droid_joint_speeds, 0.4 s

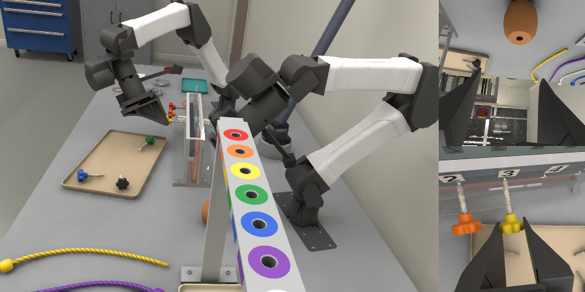R joints 29 41 66 86 61 31, 327 -37 96, -40 33 -85, 16 94 29, 29. L joints 7 -45 138 48 88 -8, 261 275 121, 62 -11 -77, 25 97 6, 75. Camera 471 832 510, -29 -83 -48, -96 28 11

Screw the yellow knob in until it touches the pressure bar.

[0.01, 0.00, 0.00, 0.00, 0.06, 0.10, 0.48, 0.00, 0.00, 0.00, 0.00, 0.00, 0.00, 0.00]
